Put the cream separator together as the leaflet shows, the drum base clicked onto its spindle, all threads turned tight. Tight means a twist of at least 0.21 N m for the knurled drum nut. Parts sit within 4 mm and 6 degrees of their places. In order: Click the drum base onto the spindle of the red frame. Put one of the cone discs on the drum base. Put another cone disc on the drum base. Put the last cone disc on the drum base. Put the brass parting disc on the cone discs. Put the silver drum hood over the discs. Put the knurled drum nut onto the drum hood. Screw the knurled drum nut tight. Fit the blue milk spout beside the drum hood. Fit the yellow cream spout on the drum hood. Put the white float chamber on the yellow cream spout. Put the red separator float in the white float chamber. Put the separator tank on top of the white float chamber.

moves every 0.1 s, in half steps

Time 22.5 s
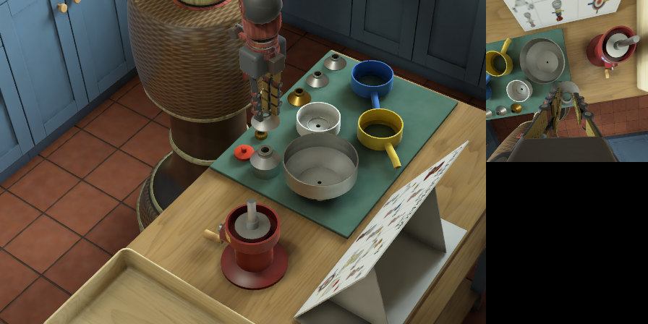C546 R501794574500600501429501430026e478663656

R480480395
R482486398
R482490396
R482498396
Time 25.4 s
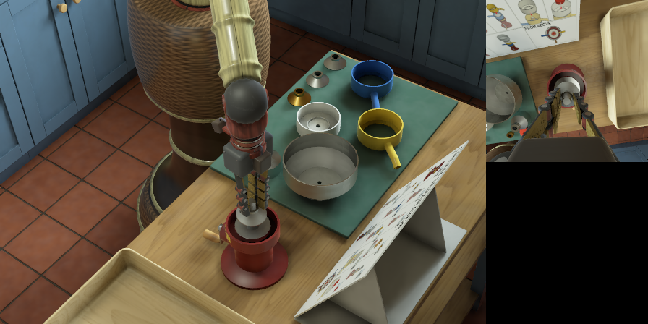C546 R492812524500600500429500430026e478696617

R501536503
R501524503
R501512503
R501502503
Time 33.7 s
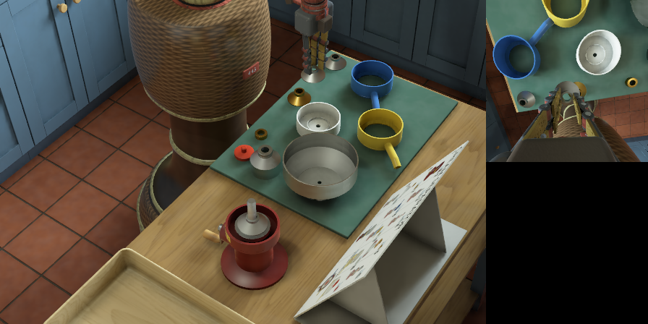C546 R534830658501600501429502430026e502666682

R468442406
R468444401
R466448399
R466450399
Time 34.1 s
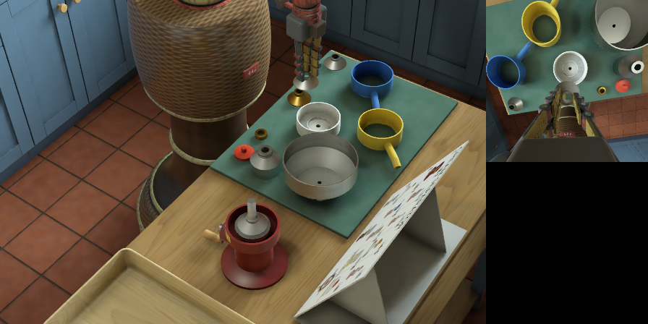C546 R528819638501600501429502430026e492661678

R466454399
R467454397
R465458396
R465458396
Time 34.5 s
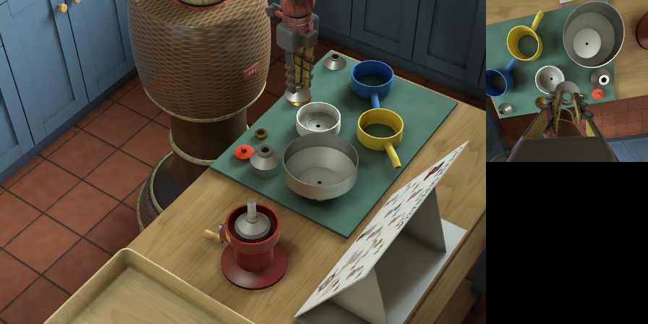C546 R521810616501600501429501430026e487660673

R465460396
R466462394
R466464394
R466466394
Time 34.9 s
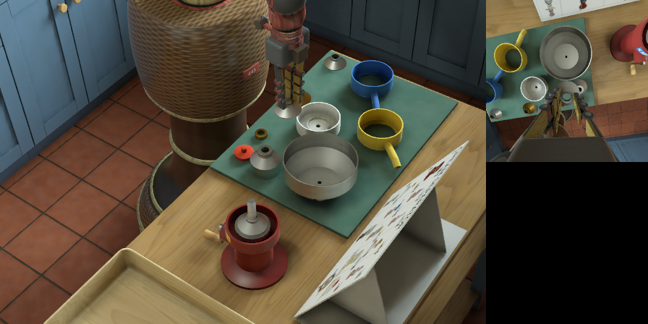C546 R514803594500600501429501430026e484662665

R468466395
R468468395
R466470394
R465474396
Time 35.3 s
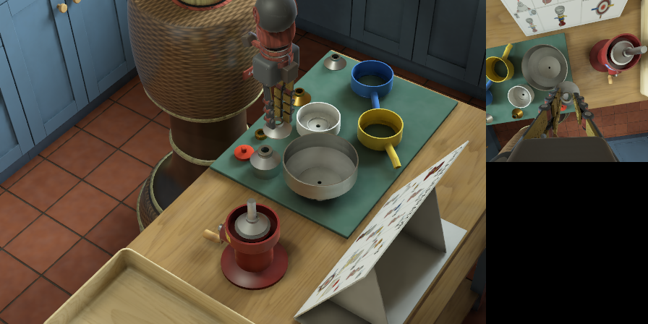C546 R507797571500600501429501430026e482665653

R465474396
R467478397
R468480395
R466486394
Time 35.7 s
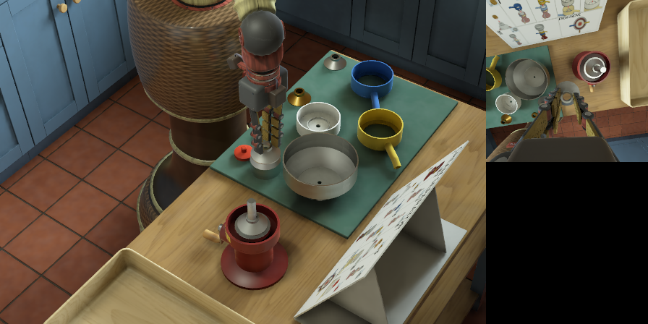C546 R500793548500600501429501430026e480673640

R465492396
R470502402
R472512411
R480518438
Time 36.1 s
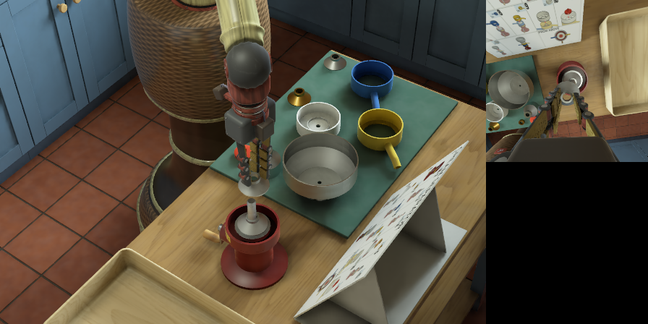C546 R493795528500600502429501430026e478685625

R488520464
R497510486
R500500500
R501494504498500499500
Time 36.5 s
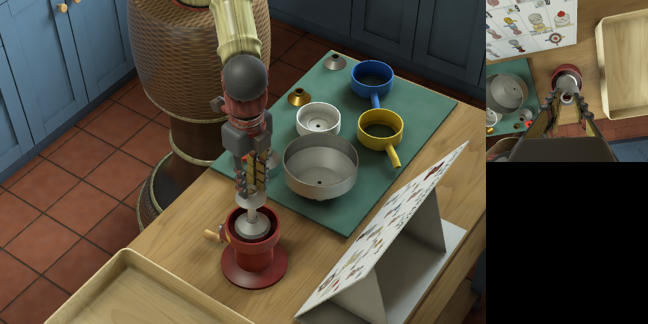C546 R492797524500600500429500430026e477690621

hold
R499498502
R501506504
R502514505
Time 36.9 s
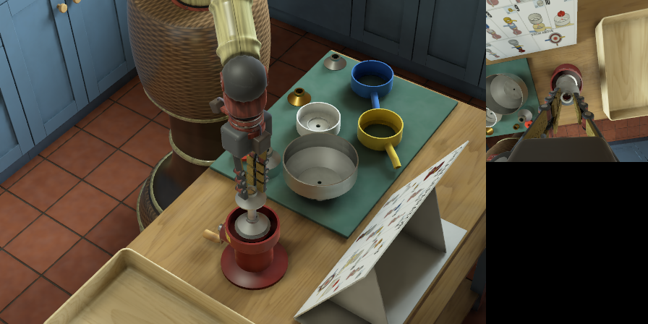C546 R492798524500600500429500430026e477690621

R502526507
R501534504498500499500
R499544504
R499548504
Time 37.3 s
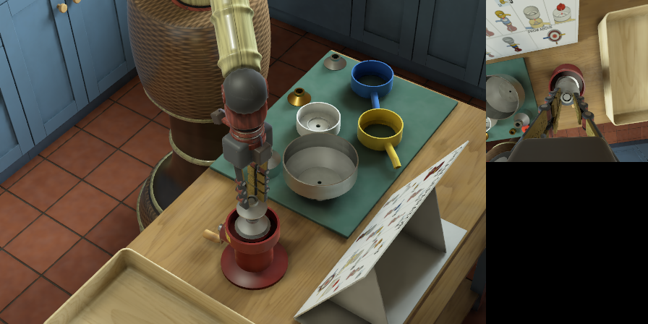C546 R492807524500600500429500430026e478692620

R499548504
R501540503
R501526503
R501516504
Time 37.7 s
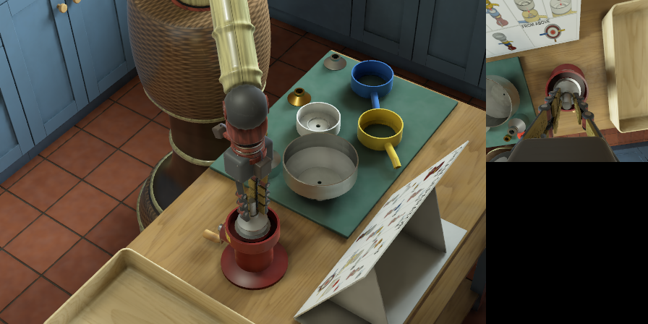C546 R492815524500600500429500430026e478697617

R499508504
R499502504500500500514
hold
hold
